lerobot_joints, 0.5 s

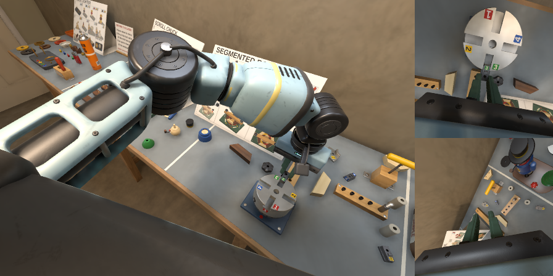R joints 128 78 -95 121 79 -78 -69, 471 -381 320, 58 0 -81, -74 -40 -53, 21. L joints 111 -9 -112 70 105 -71 54, 456 -103 108, 1 -1 -100, 35 94 0, 13. Torso joints 493. Base. Head 19 48. Camera 123 25 555, 63 21 -74, 32 -95 0
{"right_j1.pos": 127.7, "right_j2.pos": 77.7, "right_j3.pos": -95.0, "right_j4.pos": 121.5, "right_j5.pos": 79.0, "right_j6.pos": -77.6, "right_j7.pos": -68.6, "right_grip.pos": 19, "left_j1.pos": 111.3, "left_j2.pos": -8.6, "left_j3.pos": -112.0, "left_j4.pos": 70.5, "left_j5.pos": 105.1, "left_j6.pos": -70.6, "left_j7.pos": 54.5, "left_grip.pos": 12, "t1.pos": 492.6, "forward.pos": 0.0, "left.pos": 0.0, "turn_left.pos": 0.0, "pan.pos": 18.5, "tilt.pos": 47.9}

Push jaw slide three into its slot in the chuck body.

{"right_j1.pos": 127.9, "right_j2.pos": 77.9, "right_j3.pos": -94.9, "right_j4.pos": 122.0, "right_j5.pos": 79.0, "right_j6.pos": -77.8, "right_j7.pos": -68.4, "right_grip.pos": 19, "left_j1.pos": 112.0, "left_j2.pos": -7.7, "left_j3.pos": -111.9, "left_j4.pos": 73.3, "left_j5.pos": 104.5, "left_j6.pos": -70.0, "left_j7.pos": 56.3, "left_grip.pos": 0, "t1.pos": 492.5, "forward.pos": -0.1, "left.pos": -0.1, "turn_left.pos": 0.0, "pan.pos": 18.4, "tilt.pos": 47.9}
